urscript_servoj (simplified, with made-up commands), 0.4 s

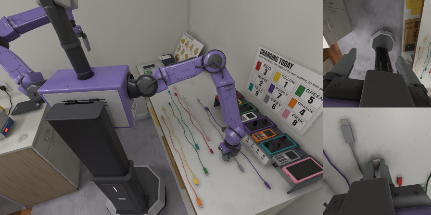R joints 152 68 -92 99 78 -38 16, -56 -627 14, 0 0 -100, -31 95 0, 15. L joints 156 43 60 107 97 121 -167, 388 173 488, 0 0 -100, 0 -100 0, 94. Torso joints 832. Base. Camera -519 -354 828, 73 7 -67, 2 -100 -9
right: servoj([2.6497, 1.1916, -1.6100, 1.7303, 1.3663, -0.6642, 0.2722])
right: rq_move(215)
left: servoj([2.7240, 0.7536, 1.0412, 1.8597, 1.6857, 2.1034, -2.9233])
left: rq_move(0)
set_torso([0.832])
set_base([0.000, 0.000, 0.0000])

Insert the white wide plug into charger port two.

right: servoj([2.6213, 1.0484, -1.6541, 1.8299, 1.3643, -0.7530, 0.1708])
right: rq_move(255)
left: servoj([2.7228, 0.7544, 1.0412, 1.8613, 1.6857, 2.1013, -2.9214])
set_base([0.000, 0.000, 0.0002])
